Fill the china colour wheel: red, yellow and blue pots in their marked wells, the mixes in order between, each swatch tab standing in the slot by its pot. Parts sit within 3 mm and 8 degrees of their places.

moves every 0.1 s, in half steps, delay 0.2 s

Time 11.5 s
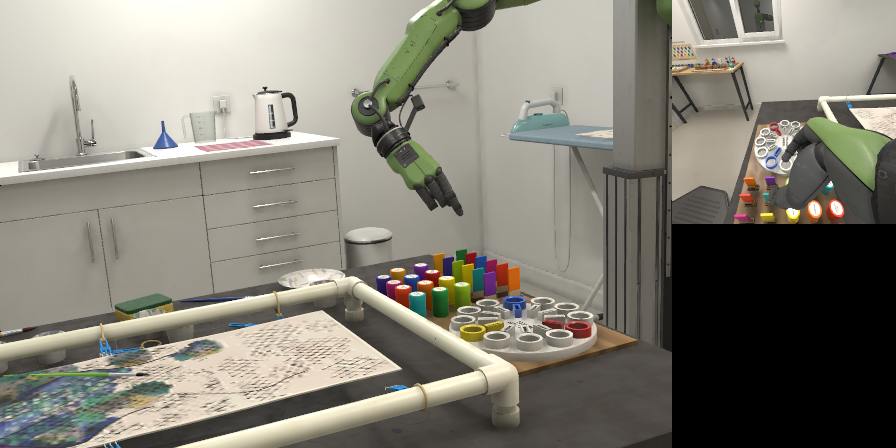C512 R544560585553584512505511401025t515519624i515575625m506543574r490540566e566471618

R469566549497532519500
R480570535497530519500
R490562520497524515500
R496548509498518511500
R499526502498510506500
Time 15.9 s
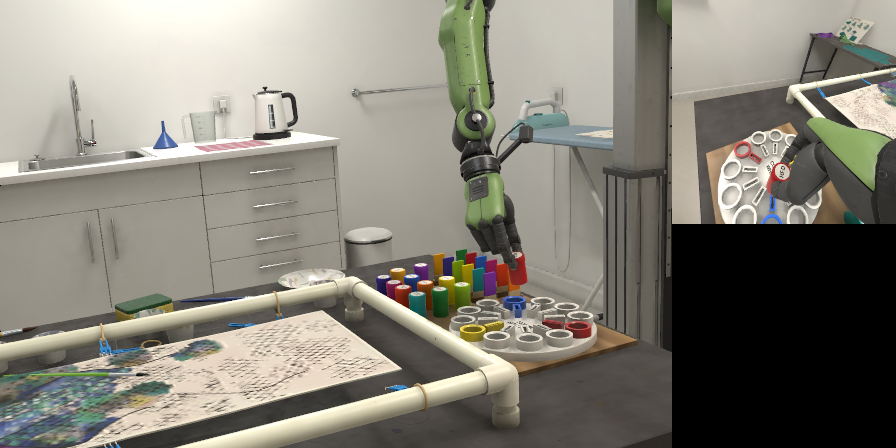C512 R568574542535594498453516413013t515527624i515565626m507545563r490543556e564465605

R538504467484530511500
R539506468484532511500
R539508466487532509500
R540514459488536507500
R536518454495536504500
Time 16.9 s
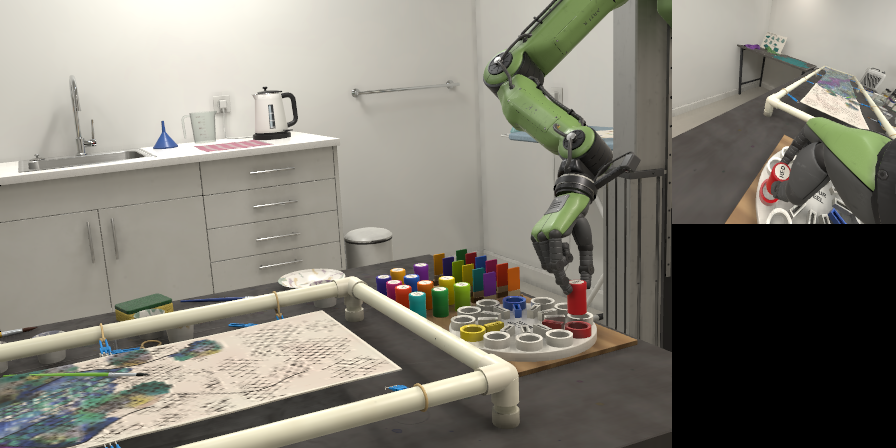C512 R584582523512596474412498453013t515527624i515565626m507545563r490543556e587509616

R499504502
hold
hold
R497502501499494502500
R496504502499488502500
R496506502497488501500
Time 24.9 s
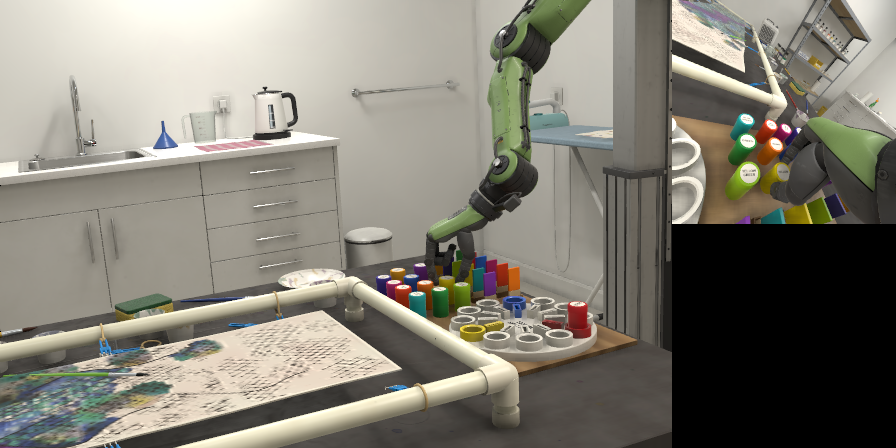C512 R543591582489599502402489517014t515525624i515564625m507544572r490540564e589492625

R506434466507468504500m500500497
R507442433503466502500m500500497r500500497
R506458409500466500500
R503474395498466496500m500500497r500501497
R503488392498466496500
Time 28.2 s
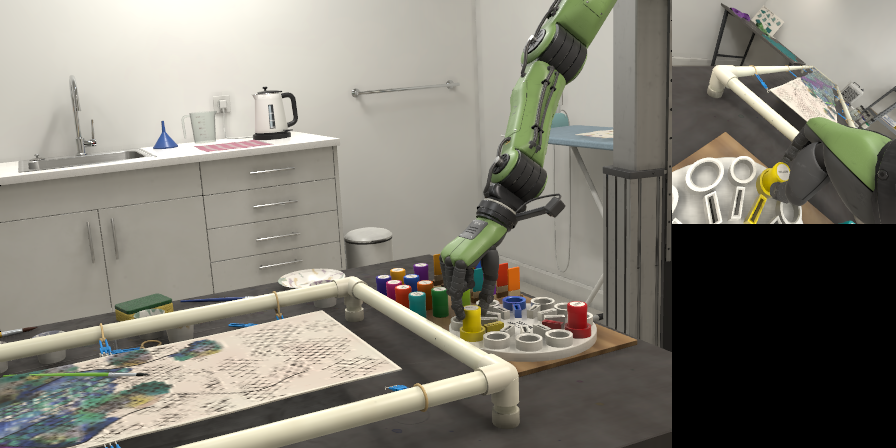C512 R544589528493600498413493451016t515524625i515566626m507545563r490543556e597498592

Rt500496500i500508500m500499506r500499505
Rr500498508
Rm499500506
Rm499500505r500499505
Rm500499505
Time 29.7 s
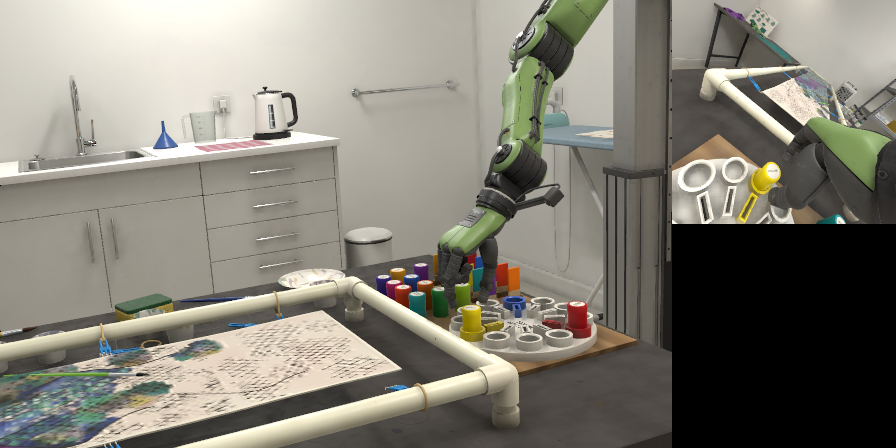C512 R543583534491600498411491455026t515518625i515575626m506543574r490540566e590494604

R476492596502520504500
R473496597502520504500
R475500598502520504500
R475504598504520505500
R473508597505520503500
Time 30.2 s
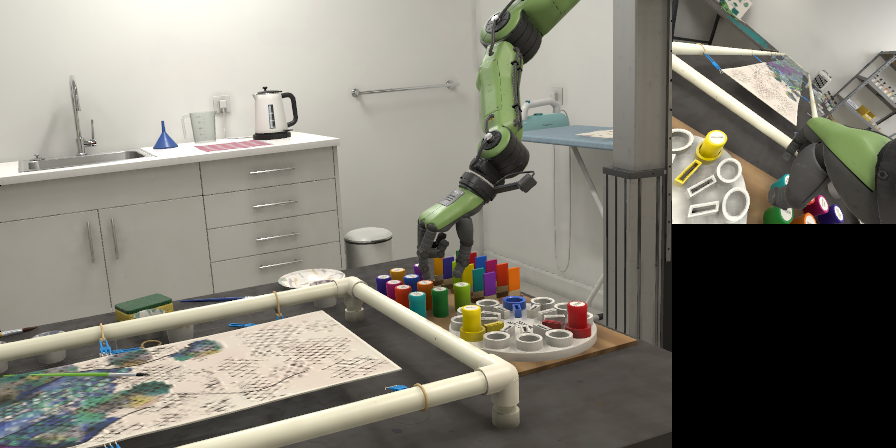C512 R536580559487599503405488471026t515518625i515575626m506543574r490540566e582485619

R473512594503520502500
R473518590502520501500
R479524577502518501500
R488526552498514499500
R494520527498510499500
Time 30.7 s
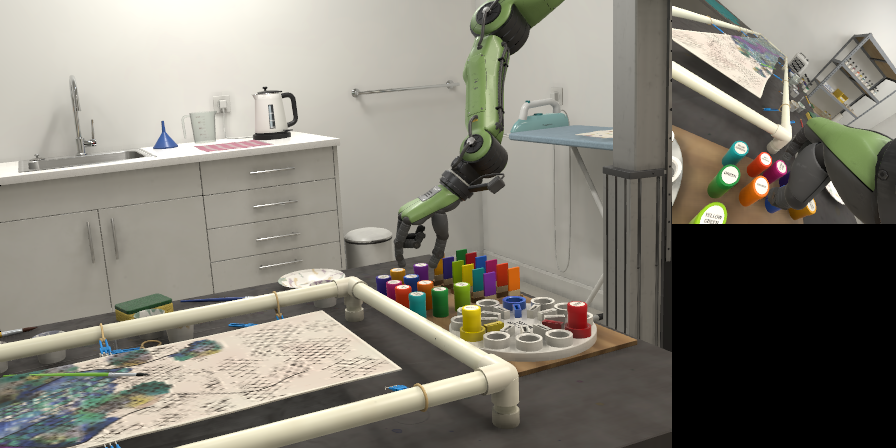C512 R529583583485599507402486488026t515518625i515575626m506543574r490540566e581483626

R499512509
hold
R501500498500500500500
hold
R500506500t500505500i500495500
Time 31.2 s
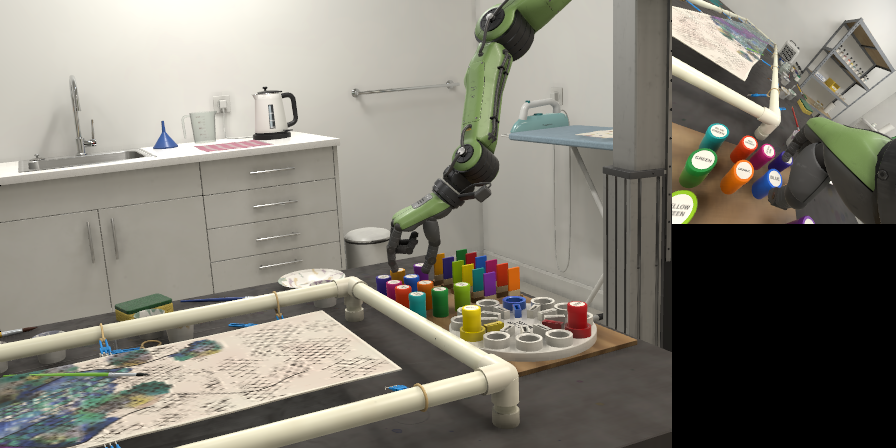C512 R528587589487599507401487494026t515518625i515575626m506543574r490540566e583485626

R500518500501500498500
R500526500500502496500t500505500i500494500
R500524500t500505500i500494500
R500514500501500498500t500504500i500494500
R500506500t500505500i500494500
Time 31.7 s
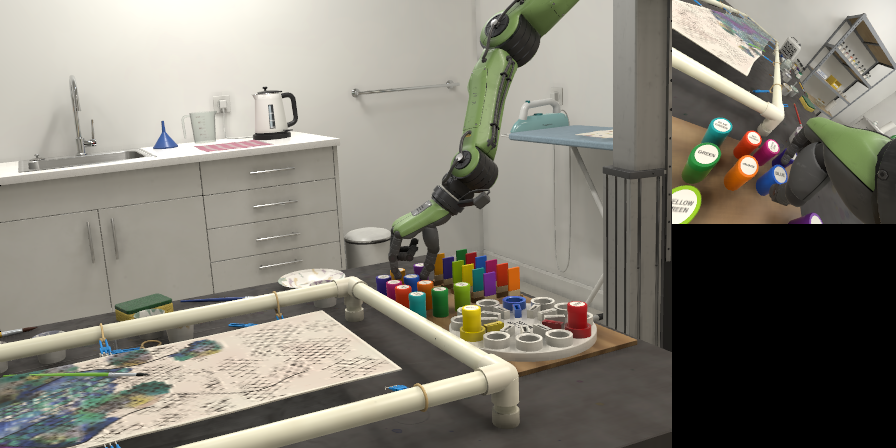C512 R528592589489599508401489495017t515524625i515568626m506543574r490540566e586489624

Rt500502499i500496499
Rt500507498i501492498m500500498r500500499
R501494498t501512497i502488496m500500497r500500497
R501482498502502504500t501513497i502488496m500500497
R505466496503504509500t501514497i502487497m500500497r500500497
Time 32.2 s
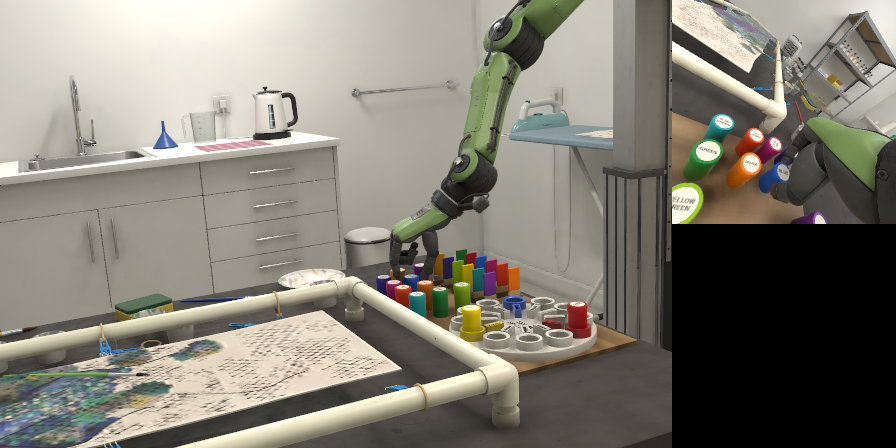C512 R528592589489599508401489495013t515526624i515565625m507544573r490540564e586490623

R510450495504506512500m500500497r500500497
R524442485503506514500m500500497
R544446472501508513500i502487496m500500497r500500497
R563458457499512509500
R579472448497516505500m500500497r500501497
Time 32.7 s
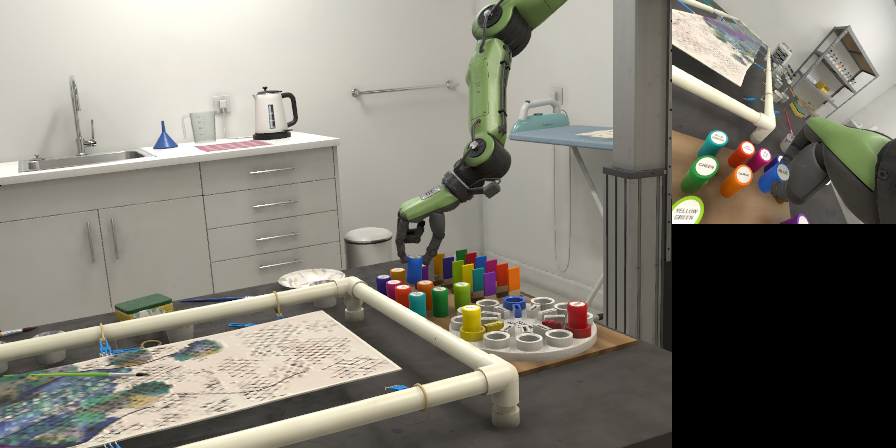C512 R532580585480597512402480500013t515526624i516565626m507544568r490540560e581482627

R585482443496520502500
R587488439497522498500m500500497
R582494439498522496500m500501498r500501499
R583500437498524492500
R577514440498524489500
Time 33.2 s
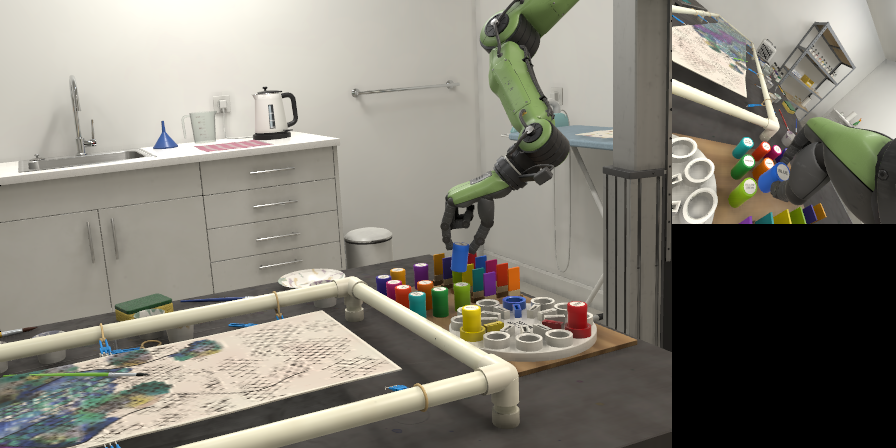C512 R553575571481597512404479517013t515526624i516565626m507544564r490541557e587491622

R566532445496524488500m500501499r499501499
R547542461496522488500
R525540480498516492500
R508528495499510497500
R499514502
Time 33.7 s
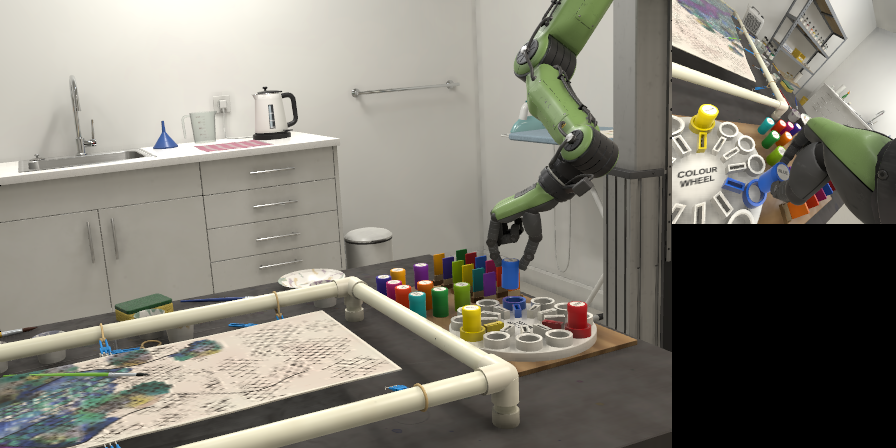C512 R568582559493599513408488536014t515526624i516565626m507545563r489543556e599502609

R499504502
R500500500500500500500
hold
R500502500498496499500
R499504502499488497500
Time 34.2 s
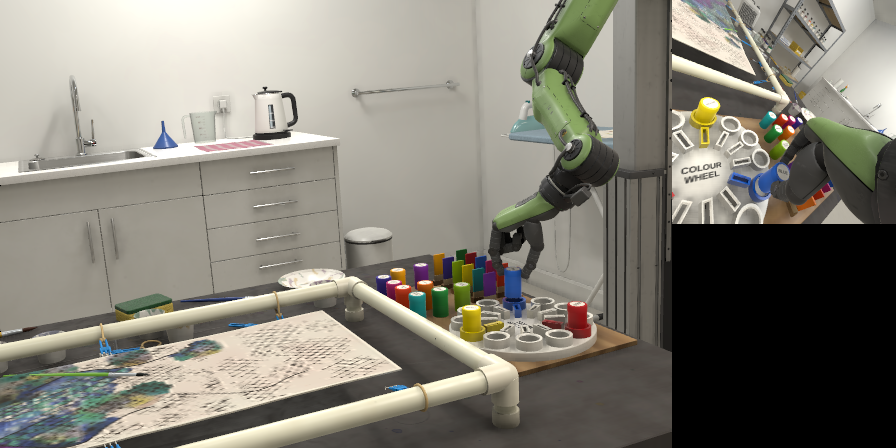C512 R568584559493599513408489539014t515526624i516565626m507545563r489543556e600503608

R498510503500490496500
R499516502499498497500
R500520500499506497500
R500520500500510500500
R500516500500510500500
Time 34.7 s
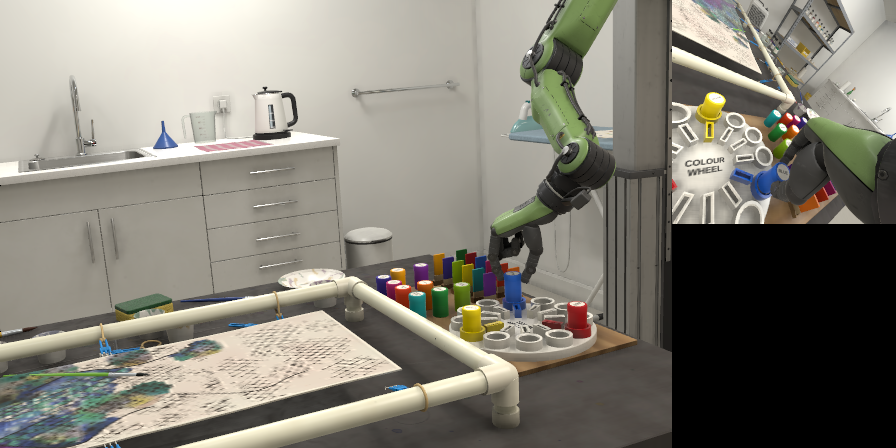C512 R568587559496599512407492535014t515526624i516565626m507545563r489543556e601503608

hold
Rt502513496i501488496
hold
hold
Rt501507499i501494499
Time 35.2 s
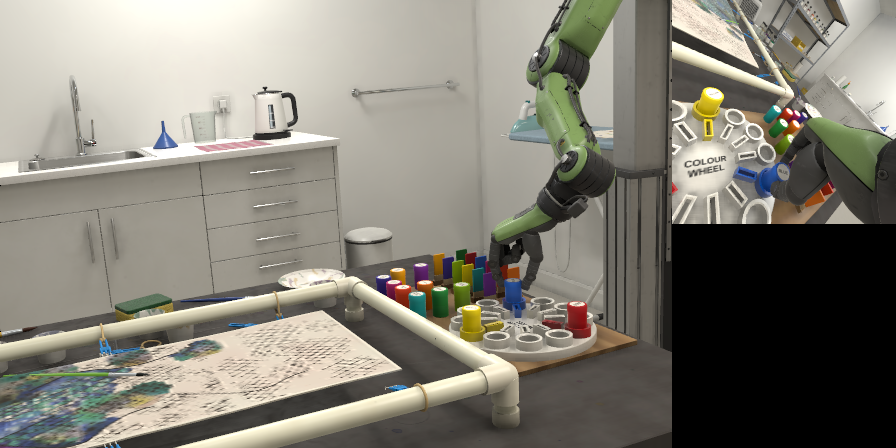C512 R568589559496599512408492539014t516526624i515565625m507545563r489543556e602504606

Rt499500500i501500500
Rt499499500i500501500
Rt499497500i500503500
Rt500497500i500504500
Rt500493500i500508500m500499503r500499502
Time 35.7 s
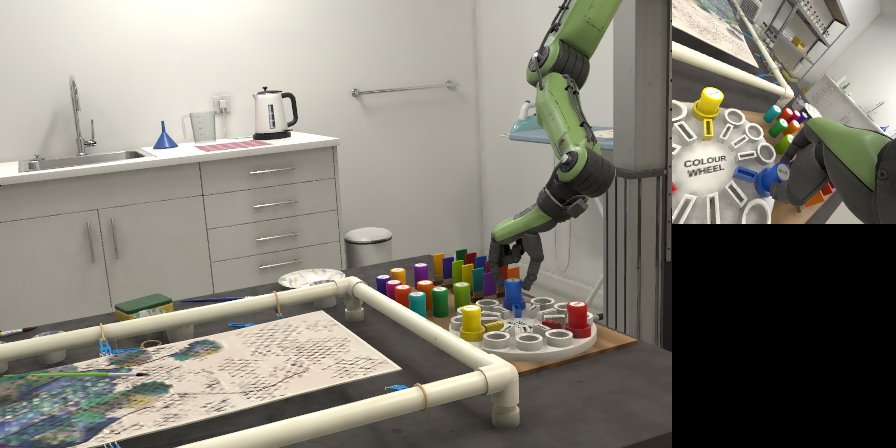C512 R568589559496599512408492539017t515524624i515567625m507545563r489543556e602504606

Rt500495500m500499506r501498506
Rr501498508
Rm500500506
Rm500500505r500500504
Rm500499505
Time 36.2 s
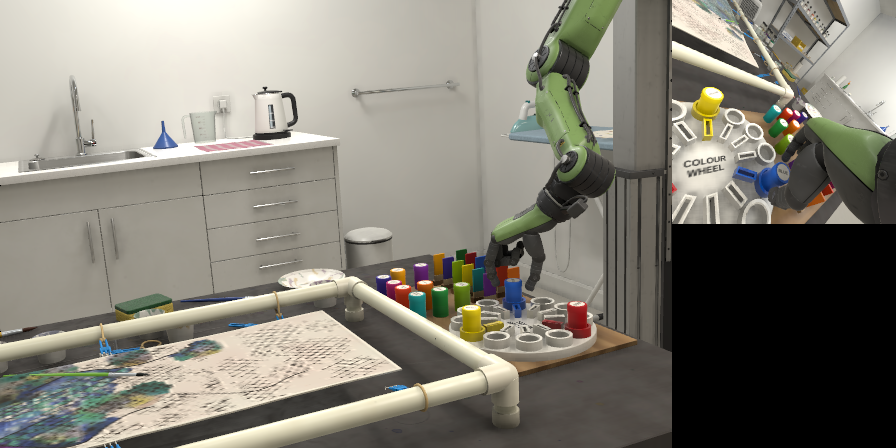C512 R568589559496599512408492539026t515518624i515575625m507544569r490540563e602504606

R501498498r500500502
hold
R501496498
R502490501499498502500
R502480501496496502500
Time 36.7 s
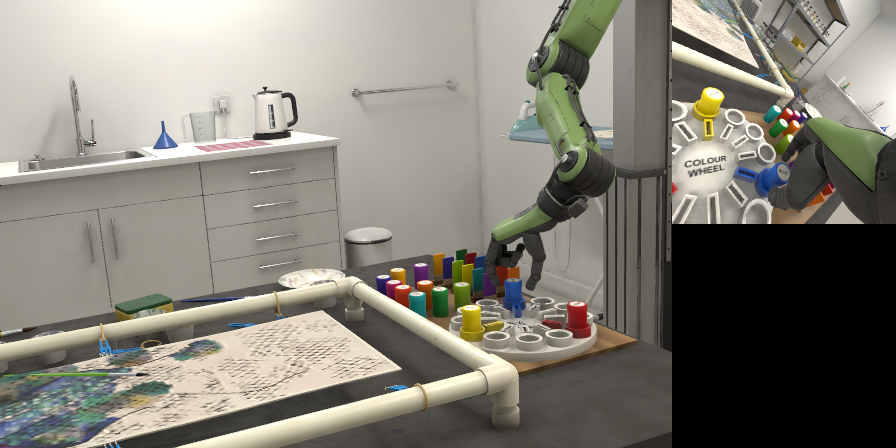C512 R568589559496599512408492539026t515518624i515575625m507543574r490540566e602504606

R495470511493494507500
R482460531492492512500
R467462555491490513500
R453474572490490512500
R445488586486490510500
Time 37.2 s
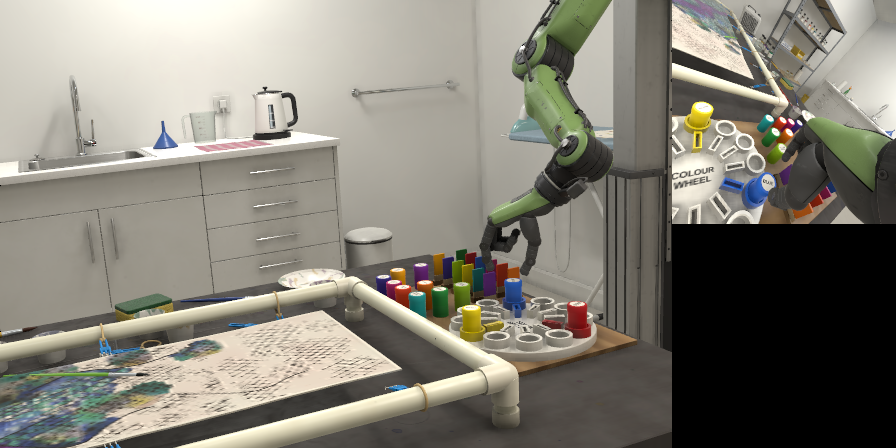C512 R564581565488599506407487534026t515518624i515575625m507543574r490540566e595499617

R441498588487490506500
R441502588487490501500
R440504585488492500500
R439506584489494495500
R439510584490494494500
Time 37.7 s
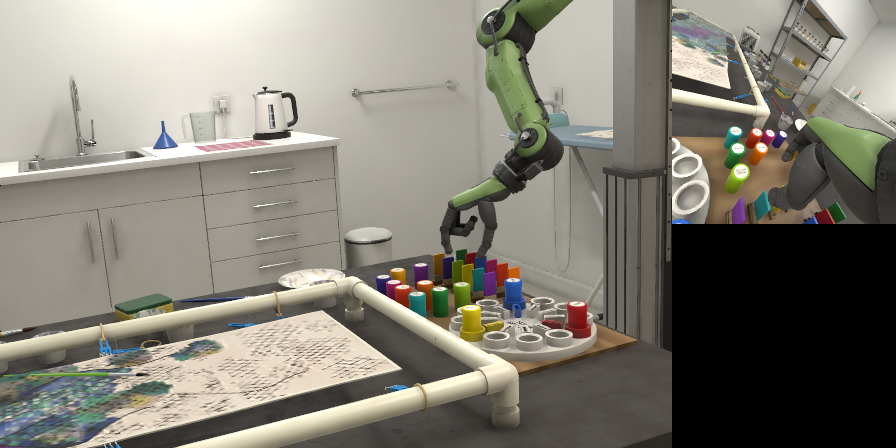C512 R549580587484598493405486528026t515518624i515575625m507543574r490540566e583482634

R441514581492498490500
R447522571492500490500
R461526553492502490500
R479526532494502491500
R491520513494502494500
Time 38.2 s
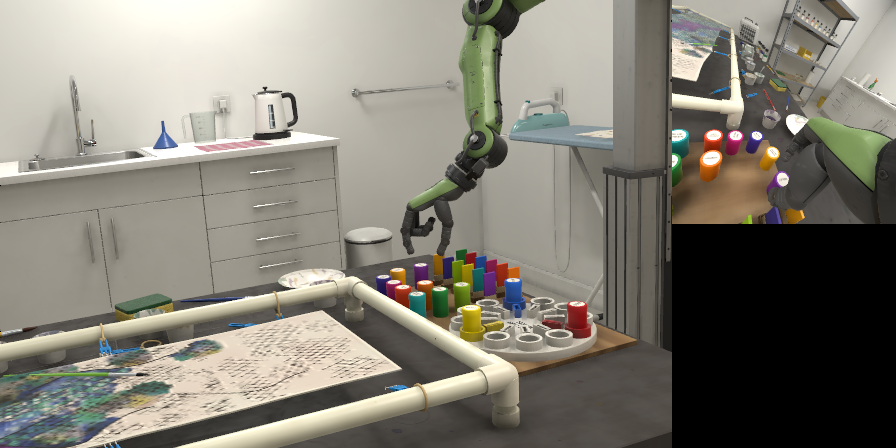C512 R535584606492599485404496527026t515518624i515575625m507543574r490540566e580475639

hold
hold
hold
hold
R503514499t500504500i500496500
R504526500501502498500t500505500i500495500
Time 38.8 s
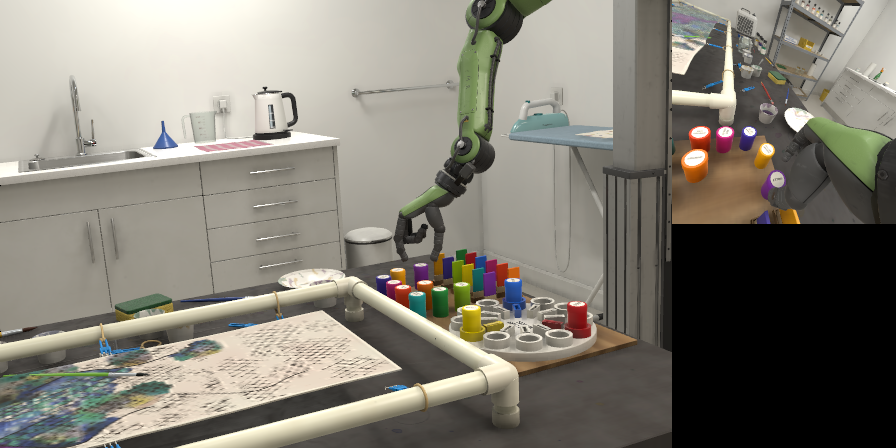C512 R534587608494598483404499528026t515518624i515575625m507543574r490540566e581477640

R503528499i500495500
R501520498t500504500i500495500
R500512500t500504500i500495500
R500504500500500500500i500495500
Rt500504500i500495500
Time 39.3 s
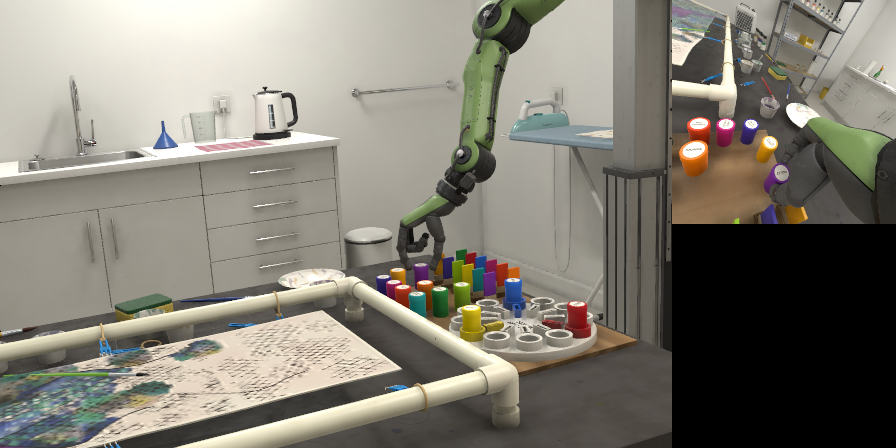C512 R535592607495598483404500529017t515524624i516568626m507543574r490540566e585483638

R502496501t500502499i500498499
R503486499501500503500t500506499i501493498m500500499r500500499
R503470499502502504500t500511497i501489496m500500497r500500497
R504448498502502508500t501513497i502488497
R509434494504504512500t501513497m500500497r500500497
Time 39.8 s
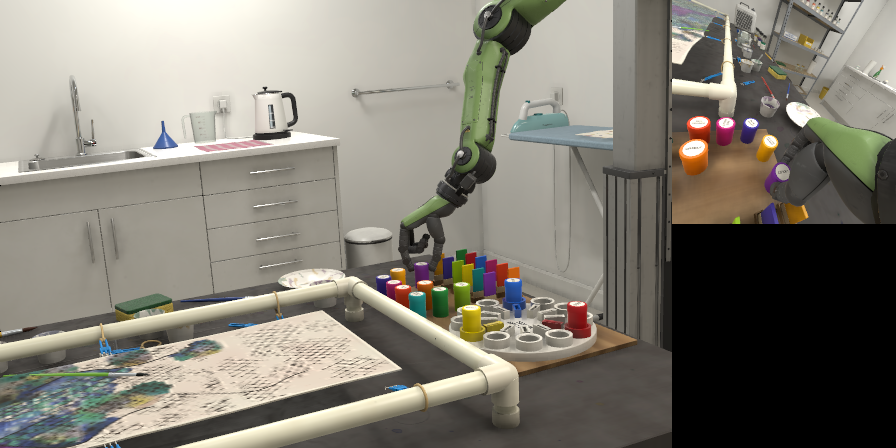C512 R535591607494598484404499529014t515525624i516565625m507543574r490541565e583480639

R528434475501504513500m500500497r500500497
R548444455497506512500m500500497r500500497
R562460437494510510500i501488496m500500497r500500497
R570476428493512507500
R574488422492516505500m500500497r500501497
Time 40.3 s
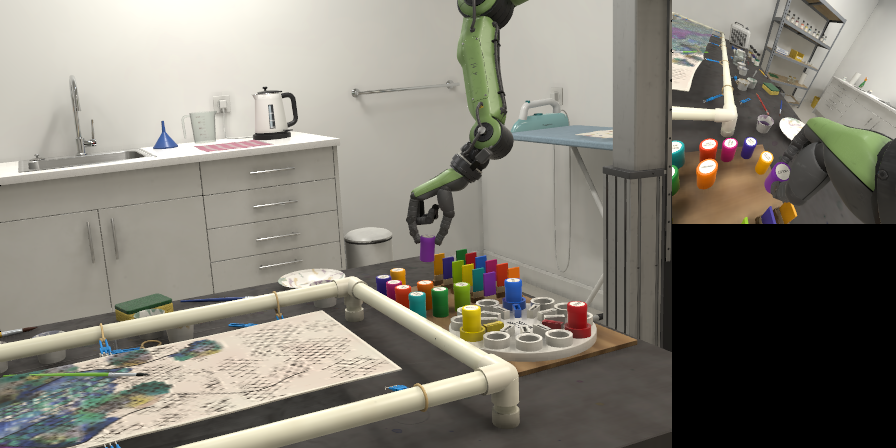C512 R541575601483597484406489533013t515526624i516565625m507543569r490541560e577470638

R573492421493518503500
R569496418494520501500i501488497m500500497
R567496417498520499500m500501498r500501499
R569498416499522497500
R569500416499524494500
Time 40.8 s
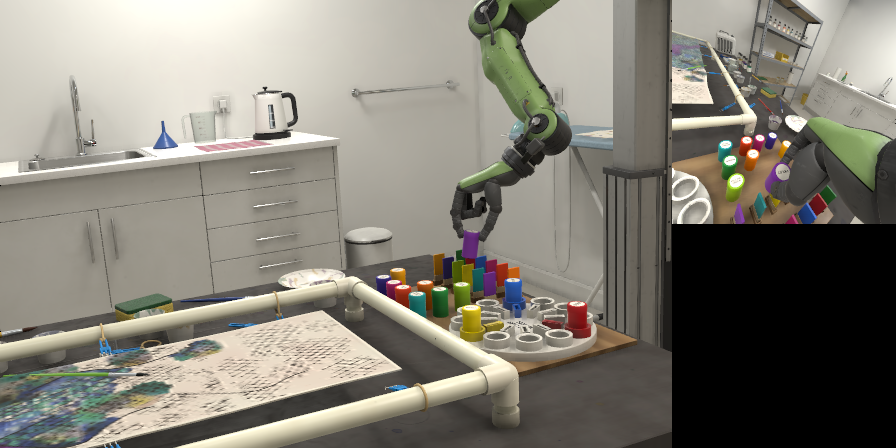C512 R559572580477596482413488548013t515526624i515565625m507544564r490542557e586486632

R567502417500526493500
R566502416499526490500
R564506415499526490500
R562514419499526487500
R549532434499526487500
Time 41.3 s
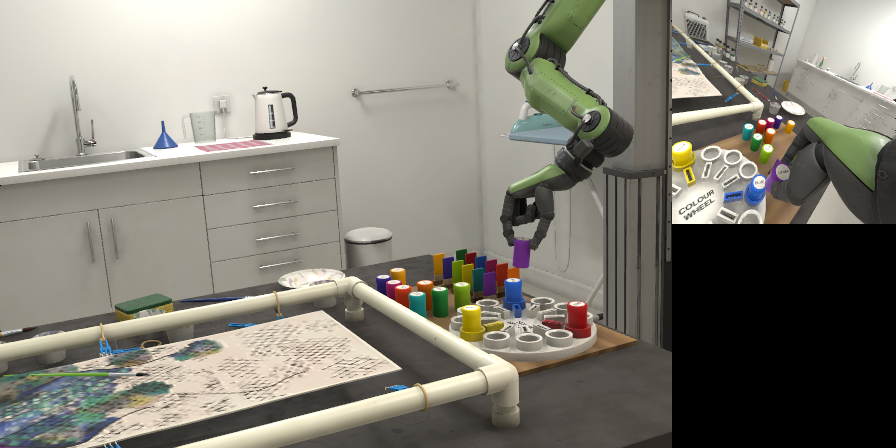C512 R577573559480597487425494566013t515526624i515565625m507544564r490542556e601503614

R535546453499524490500
R518546476499518494500
R505538492499510497500
R500522500499504497500
hold
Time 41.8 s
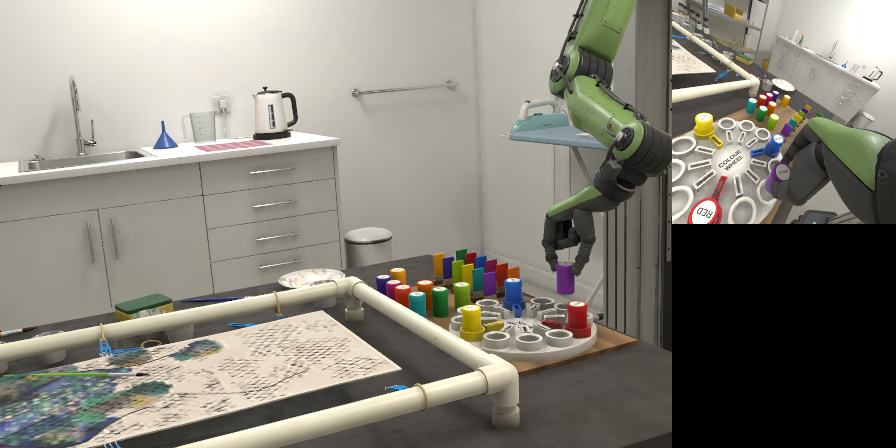C512 R587582546485598490440499580013t515526624i515565625m507544564r490542556e612509598

hold
hold
R500506500500502500500
R499510502
R500516500500504500500
R500518500500506500500
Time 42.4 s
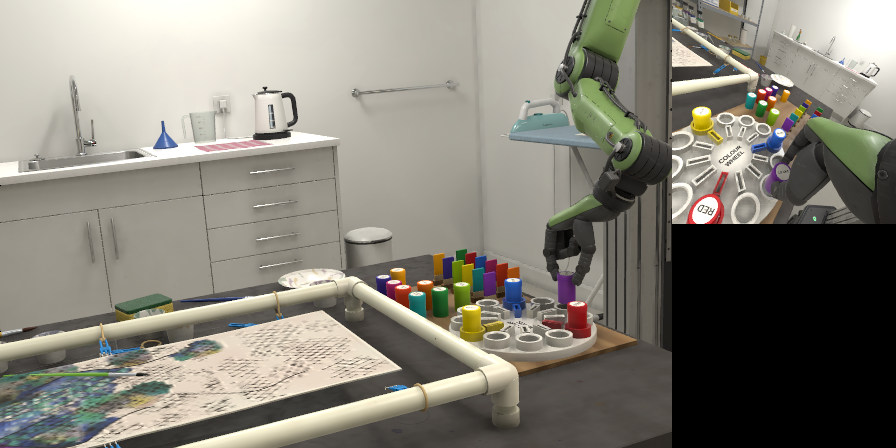C512 R586585546486599490441500581013t515526624i515565625m507544564r490542556e613509597

R502520501500508500500
R502518501500508500500
R502512501
R500504500
hold
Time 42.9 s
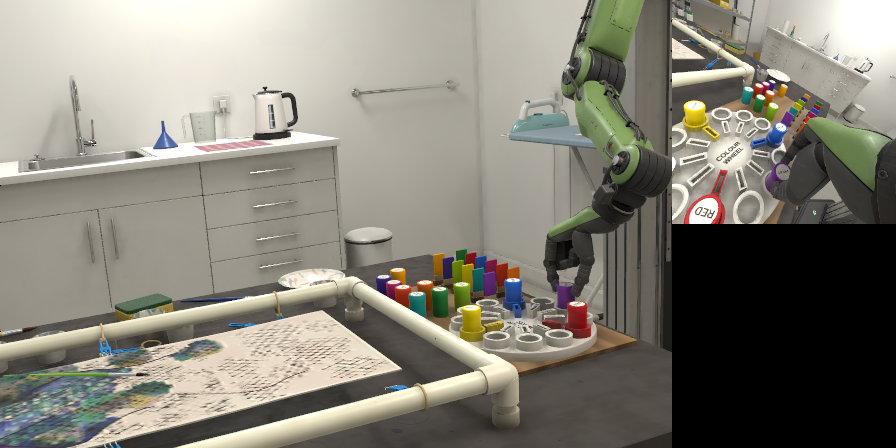C512 R586589546486599491446500584013t515526624i515565625m507544564r490542556e615509593

hold
Rt500506499i501494499
Rt500501500i500500501
R500500500t500498500i500501500
Rt500497500i500502499
Rt500496500i500503499
Rt500493500i500508500m500499503r500499502
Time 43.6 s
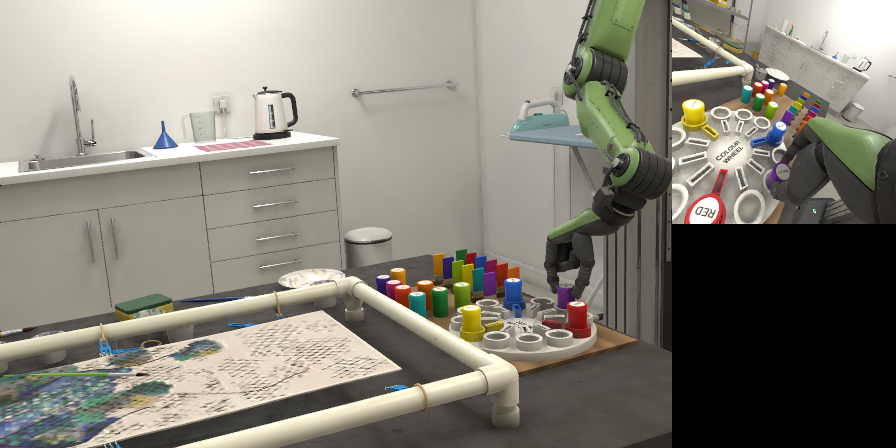C512 R586589546486599491446500584016t515524624i515567626m507544564r490542556e615509593

Rt500496500m500499506r500499505
Rm499500506r500498506
Rm499500506r500499506
Rm500500505r500499504
Rm500500502r500500503
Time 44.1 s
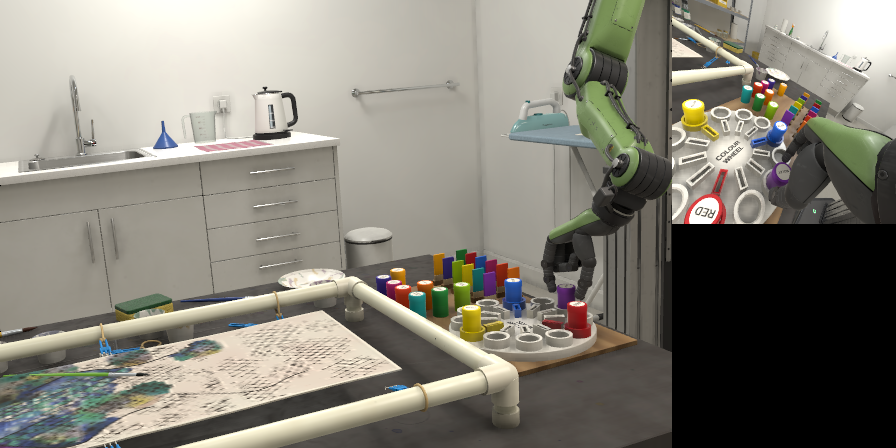C512 R586589546486599491446500584025t515519624i515574625m506544570r490540562e615509593

R501498498m500500502
hold
R501498498
R501490498
R501476498500496500500
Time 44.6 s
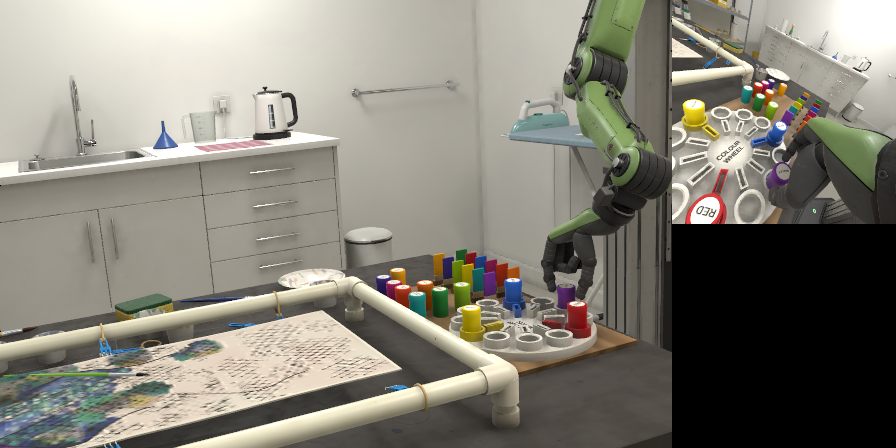C512 R587589546486599491446500584025t515519624i515575625m506543574r490540566e615509593

R488464511502488504500
R468458532506482506500
R446462551506478509500
R430476564505474510500
R422490569505472510500
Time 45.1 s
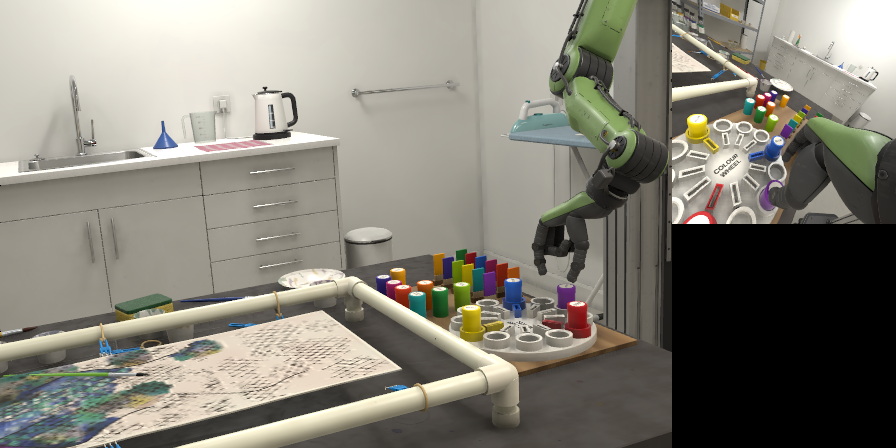C512 R581581551482598492437495577025t515519624i515575625m506543574r490540566e608507603

R420498570506470509500
R420500570506470509500
R418502571505470508500
R420502572504472505500
R420502572507472504500
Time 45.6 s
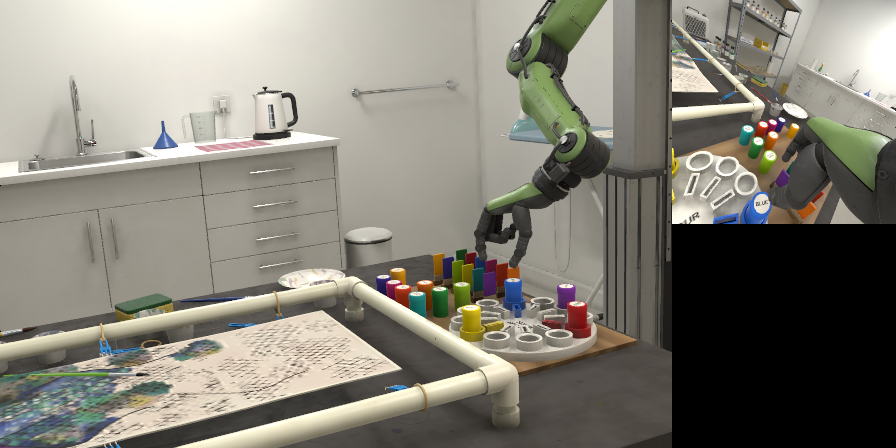C512 R560580569477597491419486557025t515519624i515575625m506543574r490540566e593497621

R418502571508472503500
R420504570507474500500
R418506571507474497500
R418508568508476495500
R421510563508480495500
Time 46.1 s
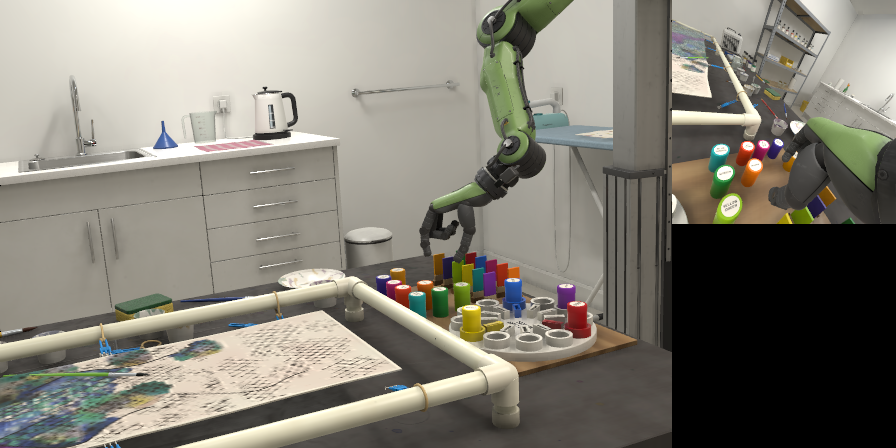C512 R538581588478597491408482535025t515519624i515575625m506543574r490540566e583484631

R430516557506484494500
R447520545504488493500
R471524527500492493500
R489518510499496494500
R496508502499498497500
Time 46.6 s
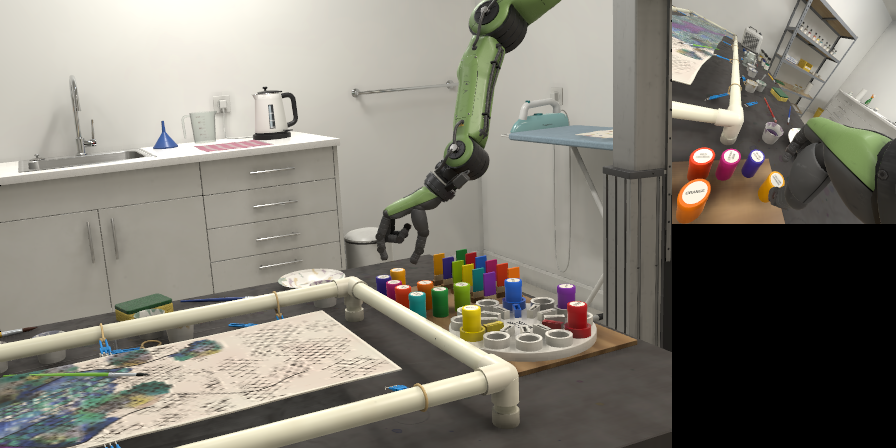C512 R523586601485599493403487521025t515519624i515575625m506543574r490540566e582482632

hold
hold
hold
R501512498t500505500i500495500
R501524498501502498500
R503528499502502497500i500495500
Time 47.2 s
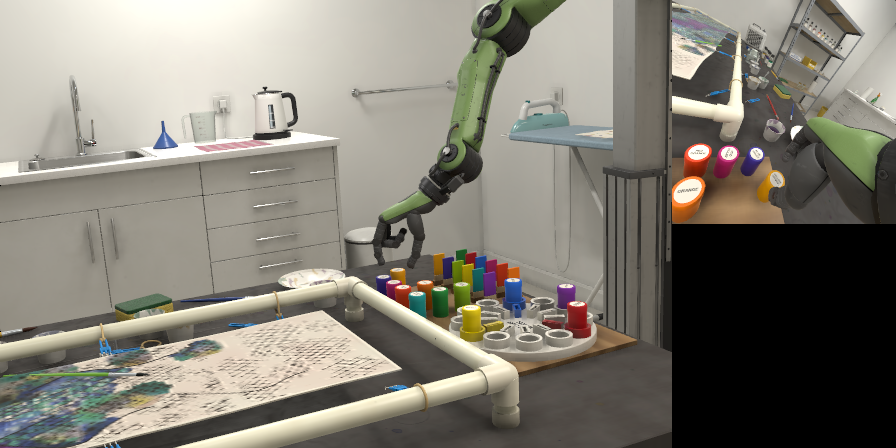C512 R522587602486599492403488520025t515519624i515575625m506543574r490540566e583484631

R500520500t500504500i500495500
R500510500i500495500
Rt500504500i500494500
Rt500504500i500499500
R500498500500498500500t500504499i500495498
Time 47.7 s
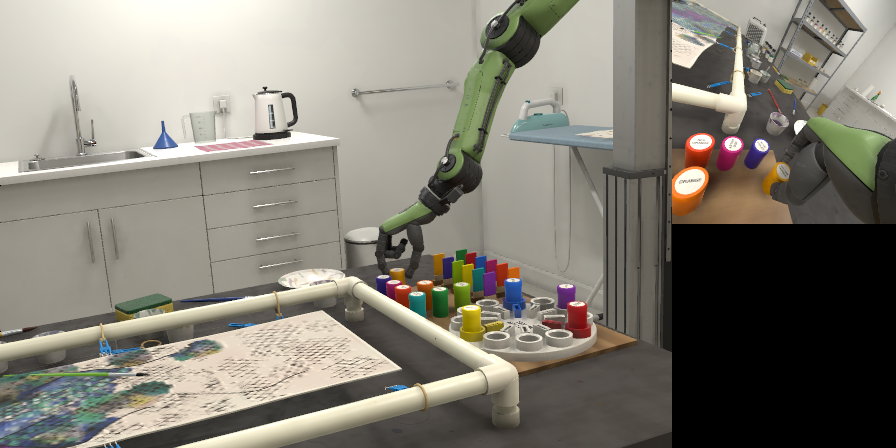C512 R523592602488599494403490521015t515525624i515567626m506543574r490540566e586488628

R500488500500496500500t500508498i501490497m500500497r500500498
R499472497502490501500t501512497i502486496r500500497
R502452489503484502500i502488497m500500497r500500497
R507438478505478503500t501513497i502488497m500500497r500500497
R520440451502474501500m500500497r500500497
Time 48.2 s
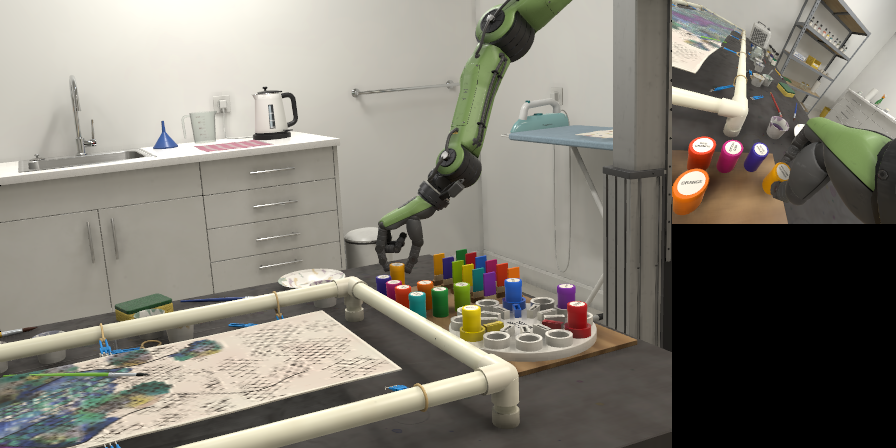C512 R523587601488599494402489514013t515526624i515565625m506543571r490540563e582482631

R531452422501474498500m500500497r500500497
R537466405498474499500
R537476398498476499500m500500497r500501497
R537484398498476499500
R537488398498476499500m500500497r500501498
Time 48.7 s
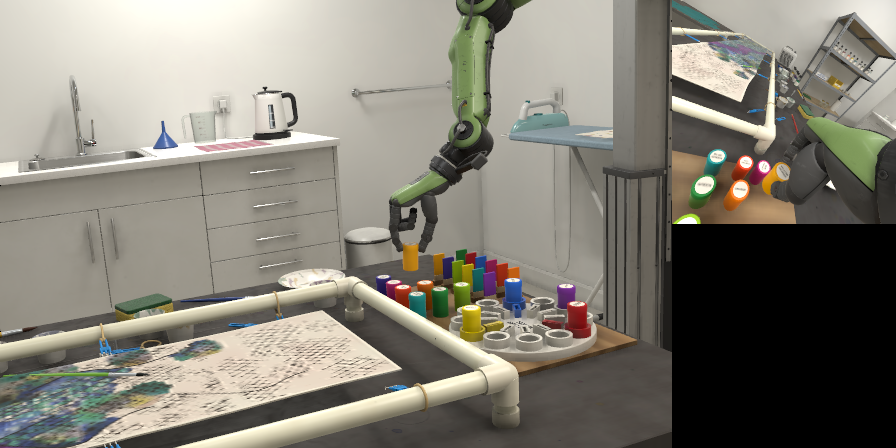C512 R530575581489599492401488491013t515526624i515565625m506544567r490541559e574471628

R536490397500476500500
R537492395499476502500m500501498r500501499
R537494395498476499500
R536496397497476501500
R536496397497478501500
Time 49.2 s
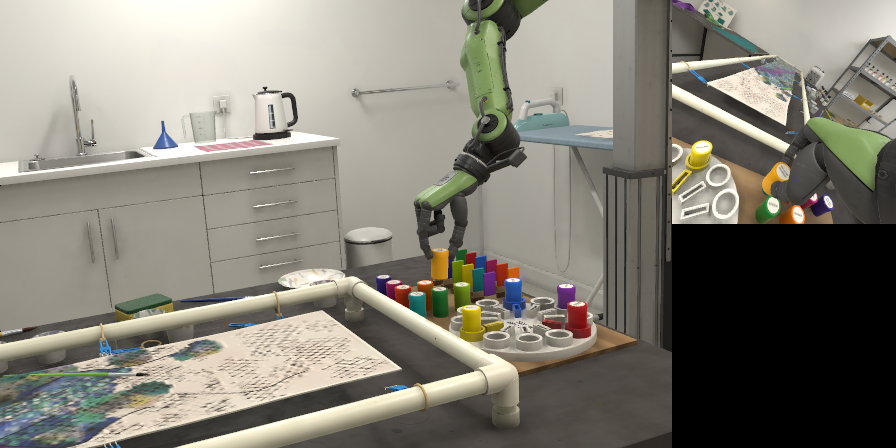C512 R540573554491599489405488470013t515526624i515565625m506544563r490542556e577478620

R537500398497478501500
R537504398497476501500
R535512401498476499500
R527528417498480499500
R517542440499484497500
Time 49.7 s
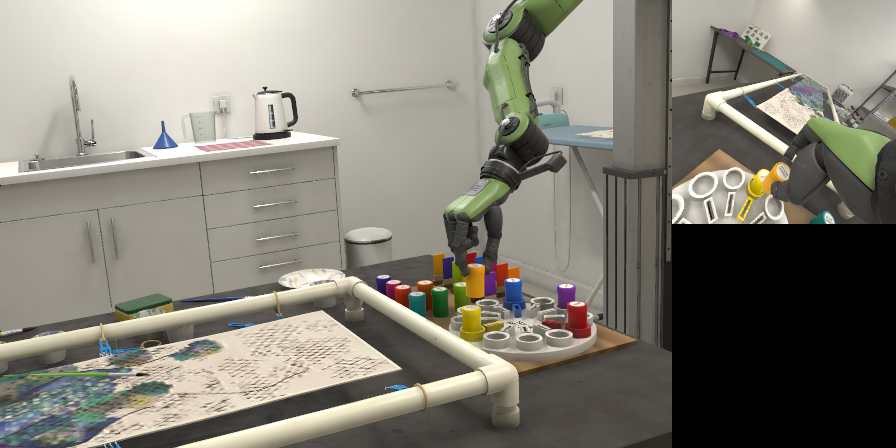C512 R549575527494599486414488451013t515526624i515565625m506545563r490542556e586491608

R509542468501488498500
R503534488503494499500
R500518500
R499504502500500500500
hold
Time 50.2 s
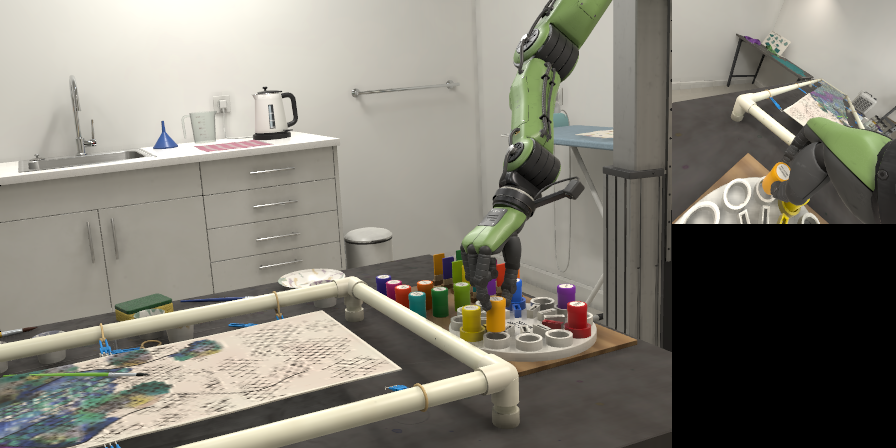C512 R552584518497599487418490444013t515526624i515565625m506545563r490542556e595498597

hold
R498504499501510498500
R498510499505518496500
R501516498
R501518498
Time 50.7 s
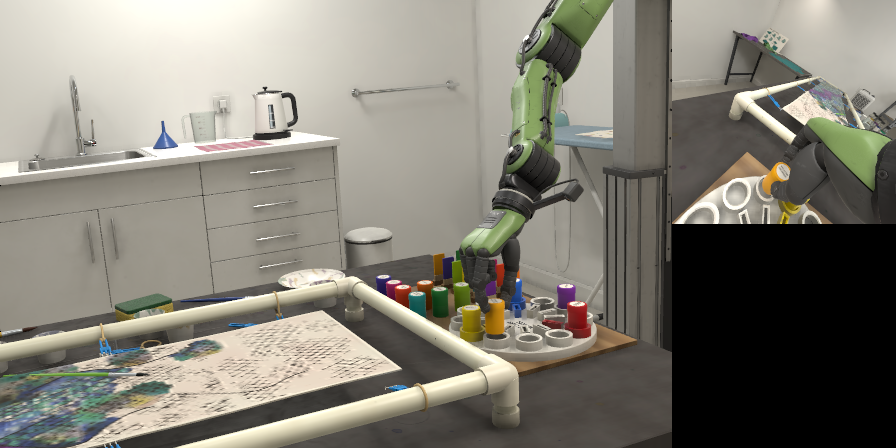C512 R551585519497599488415492449013t515526624i515565625m506545563r490542556e596498594

R498518499501498498500
R498518499500494500500
R499512502
hold
hold
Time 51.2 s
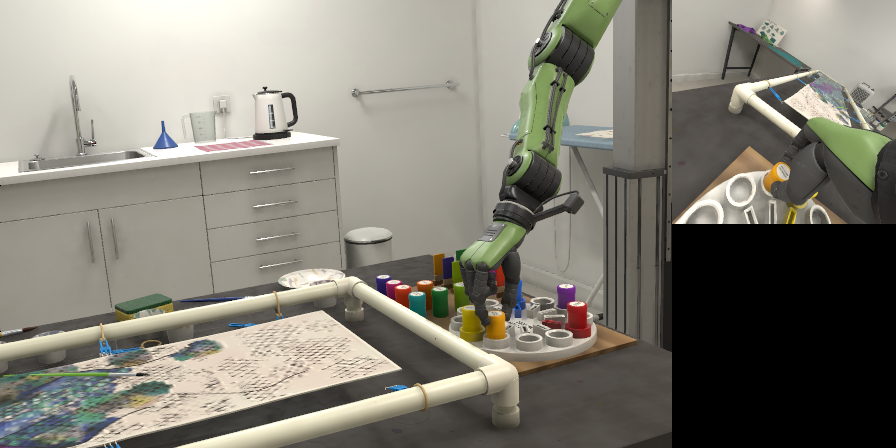C512 R551589518498599489415493448013t515526624i515565625m506545563r490542556e599499589

Rt501507499i501494499
Rt500499500i500499500
R500500500t500498500i500501500
Rt500497500i500503500
Rt500497500i500504500
Rt500494500i500508500m500499503r500499502
Rt500495500m500500506r500499505
Rt500497500m500499507r500498506
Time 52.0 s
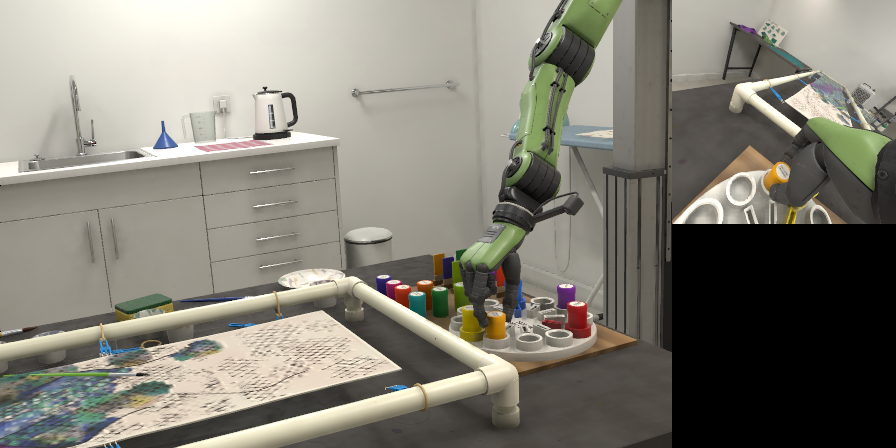C512 R551589518498599490415493448021t515521625i515571626m506544564r490542557e599499590

Rm500500506r500499506
Rm500500505r500499505
hold
hold
R502498501
